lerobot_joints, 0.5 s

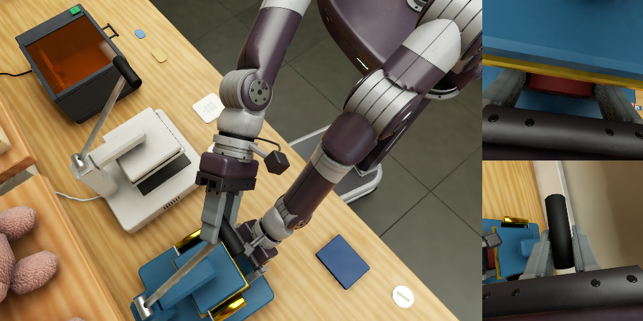R joints -40 68 -13 52 40 15 69, 626 326 1246, 56 68 -46, 58 8 81, 28. L joints 17 45 58 47 160 21 13, 638 339 950, 76 11 -65, 14 -99 0, 94. Torso joints 849. Camera 608 450 1749, -12 -40 -91, -91 41 -6
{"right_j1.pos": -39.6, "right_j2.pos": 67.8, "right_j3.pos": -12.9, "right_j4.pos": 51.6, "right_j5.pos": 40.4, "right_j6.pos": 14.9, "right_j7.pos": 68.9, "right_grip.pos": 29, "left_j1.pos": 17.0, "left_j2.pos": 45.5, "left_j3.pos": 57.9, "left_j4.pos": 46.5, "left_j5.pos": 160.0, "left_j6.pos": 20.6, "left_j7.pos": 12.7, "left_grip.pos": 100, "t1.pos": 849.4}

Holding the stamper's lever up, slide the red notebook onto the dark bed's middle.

{"right_j1.pos": -39.5, "right_j2.pos": 66.1, "right_j3.pos": -12.6, "right_j4.pos": 54.0, "right_j5.pos": 42.6, "right_j6.pos": 14.3, "right_j7.pos": 66.6, "right_grip.pos": 82, "left_j1.pos": 18.1, "left_j2.pos": 30.1, "left_j3.pos": 67.1, "left_j4.pos": 57.4, "left_j5.pos": 161.7, "left_j6.pos": 25.3, "left_j7.pos": 9.9, "left_grip.pos": 100, "t1.pos": 849.5}
